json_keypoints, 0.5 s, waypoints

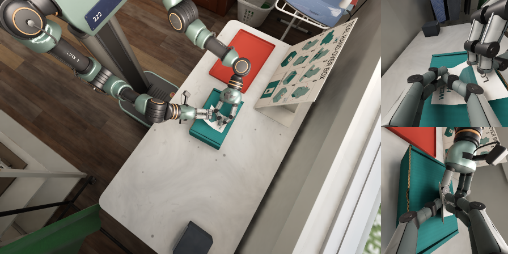R 570 -78 133, 62 56 -55, 66 -1 75, 5, tips 0 -13 145, 12 9 147, -12 9 146. L 632 -70 104, 17 -86 -48, -97 -7 -22, 0, tips 0 2 144, 12 -2 146, -12 -3 145. Base. Camera 676 -323 853, -18 21 -96, 84 55 -4
{"right": {"points": [495.2, -145.2, 198.4, 561.7, -77.8, 123.7, 578.0, -77.9, 142.1], "thumb": [0.0, -12.7, 145.4], "index": [11.5, 8.7, 146.7], "middle": [-11.5, 9.1, 145.7]}, "left": {"points": [611.8, 33.5, 162.1, 622.4, -70.3, 102.0, 641.9, -68.9, 106.3], "thumb": [0.0, 2.5, 144.1], "index": [11.5, -2.1, 145.6], "middle": [-11.5, -2.7, 145.5]}, "base": [0.0, 0.0, 0.000]}

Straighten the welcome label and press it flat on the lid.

{"right": {"points": [490.1, -145.5, 198.4, 552.4, -78.0, 119.1, 576.7, -78.3, 146.5], "thumb": [0.0, -18.8, 145.4], "index": [11.5, 14.7, 146.7], "middle": [-11.5, 13.7, 146.7]}, "left": {"points": [610.9, 34.5, 157.0, 621.0, -69.0, 96.3, 640.5, -67.6, 100.5], "thumb": [0.0, -8.5, 138.1], "index": [11.5, 6.5, 141.5], "middle": [-11.5, 6.6, 141.5]}, "base": [0.0, 0.1, 0.000]}
